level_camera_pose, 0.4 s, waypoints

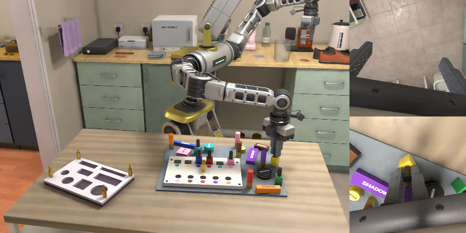R 357 675 1144, 0 100 0, 49 0 -87, 13. L 658 412 1799, 0 100 0, 61 0 79, 110. Base. Camera 738, -1 42 91, 100 2 0
R589669536500600500549500413013 L665603700500600500561500579110 B500500500

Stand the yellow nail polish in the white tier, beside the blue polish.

R589660536500600499551500414009
